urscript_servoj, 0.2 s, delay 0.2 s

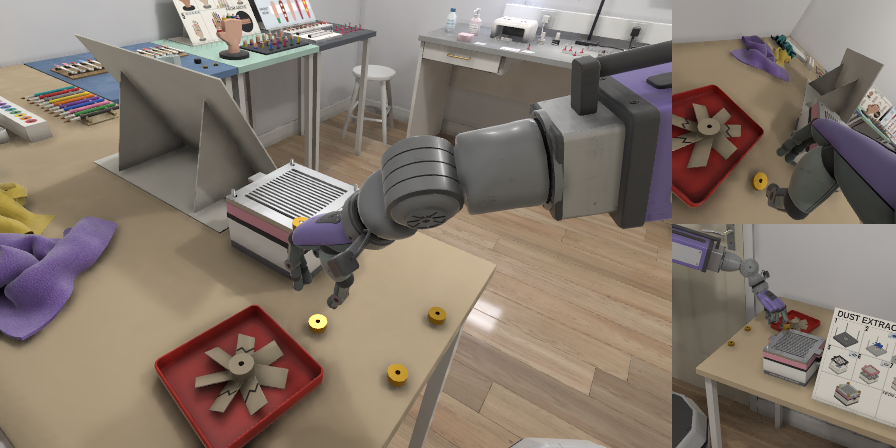R joints -24 72 24 -30 -44 51, 598 189 834, 0 -1 -100, 98 -18 0, 38, tips 14 21 121, 24 74 123, 7 74 123, -8 31 78, -18 32 70. Torso joints 695. Base. Camera 391 517 1216, 40 -71 -58, -85 -52 5
servoj([-0.4229, 1.2492, 0.024, -0.5283, -0.7703, 0.8941])
rq_move(150)
set_thumb([0.014, 0.021, 0.121])
set_index([0.024, 0.074, 0.123])
set_middle([0.007, 0.074, 0.123])
set_ring([-0.008, 0.031, 0.078])
set_little([-0.018, 0.032, 0.070])
set_torso([0.695])
set_base([0.000, 0.000, 0.0000])

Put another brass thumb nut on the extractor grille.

servoj([-0.4135, 1.2082, 0.026, -0.5028, -0.7002, 0.8481])
set_thumb([0.014, 0.020, 0.122])
set_middle([0.007, 0.075, 0.123])
set_ring([-0.009, 0.031, 0.077])
set_little([-0.018, 0.032, 0.071])
set_base([0.000, 0.000, -0.0002])
